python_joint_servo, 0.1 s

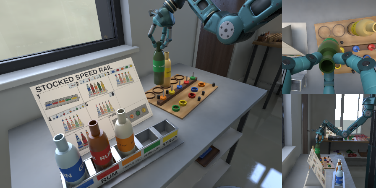R joints 34 38 86 41 -95 122, 577 -233 304, 19 -5 -98, -80 -58 -13, 19, tips 0 -22 152, 15 9 152, -13 7 151. Torso joints 811. Base. Camera 293 481 503, 42 -74 -52, -89 -46 -6
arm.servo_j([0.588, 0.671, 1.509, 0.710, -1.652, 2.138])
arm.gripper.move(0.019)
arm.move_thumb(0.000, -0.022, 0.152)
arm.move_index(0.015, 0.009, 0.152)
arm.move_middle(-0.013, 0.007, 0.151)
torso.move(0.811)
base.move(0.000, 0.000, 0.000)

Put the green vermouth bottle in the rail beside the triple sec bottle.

arm.servo_j([0.513, 0.574, 1.765, 0.654, -1.729, 2.317])
arm.gripper.move(0.005)
arm.move_thumb(0.000, -0.009, 0.146)
arm.move_index(-0.002, -0.001, 0.142)
arm.move_middle(0.002, 0.000, 0.143)
